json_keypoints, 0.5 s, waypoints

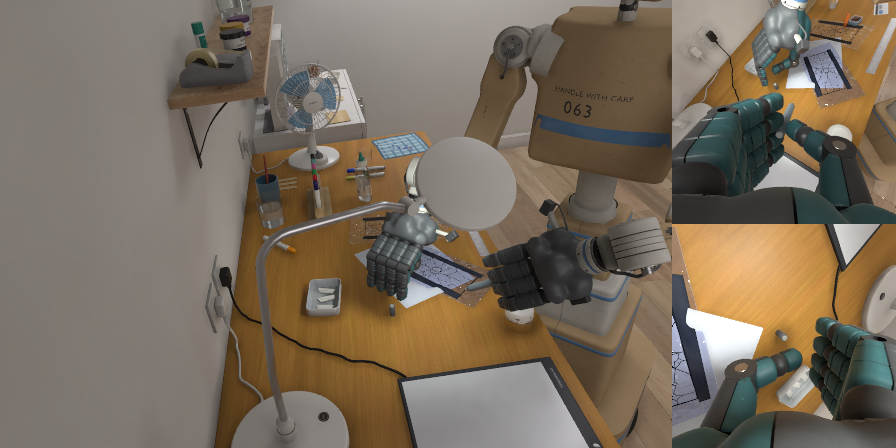R 589 -265 89, 47 0 -89, 89 0 47, 17, tips 0 11 165, 43 54 184, 14 54 184, -14 54 184, -43 54 184. L 601 -2 218, -3 -78 -63, -94 23 -24, 1, tips 0 16 179, 43 -11 183, 14 -11 183, -14 -11 183, -43 -11 183. Camera 1360 292 882, -60 -59 -54, -64 76 -11
{"right": {"points": [533.3, -264.7, 194.9, 572.7, -265.2, 80.0, 605.5, -265.1, 97.3], "thumb": [0.0, 11.3, 165.4], "index": [42.7, 54.2, 183.7], "middle": [14.2, 54.2, 183.7], "ring": [-14.2, 54.2, 183.7], "little": [-42.7, 54.2, 183.7]}, "left": {"points": [604.4, 91.4, 293.2, 590.9, 0.3, 215.6, 610.5, -4.5, 220.6], "thumb": [0.0, 15.6, 179.1], "index": [42.7, -11.0, 183.2], "middle": [14.2, -11.0, 183.2], "ring": [-14.2, -11.0, 183.2], "little": [-42.7, -10.9, 183.1]}}

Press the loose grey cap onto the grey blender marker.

{"right": {"points": [533.1, -265.4, 176.8, 572.6, -267.2, 61.9, 605.7, -268.3, 79.4], "thumb": [0.0, 11.0, 165.7]}, "left": {"points": [604.4, 91.5, 293.0, 591.3, 0.2, 215.7, 610.2, -4.4, 220.5], "thumb": [0.0, -4.0, 169.7], "index": [42.7, -2.6, 179.8], "middle": [14.2, -3.6, 179.8], "ring": [-14.2, -3.6, 179.8], "little": [-42.7, -2.6, 179.8]}}
